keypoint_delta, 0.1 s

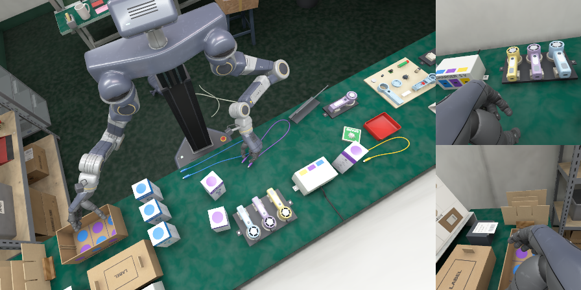R -598 865 112, 26 71 -66, -93 0 -36, 93, tips 15 -7 124, 21 101 125, 3 100 125, -13 101 122, -27 98 106. L 20 997 403, -26 92 -29, -78 -2 63, 11, tips 15 -28 124, 15 -65 126, 7 -44 74, -10 -40 66, -21 -39 59. Base. Camera 1111, -11 90 43, 99 12 0

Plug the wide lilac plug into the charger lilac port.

R501500501503499501495499498t500500500i500500500m500500500l500503499 L523531524498501501504500495t500501500i500500500m500500500r500500500l500500500 B500500500
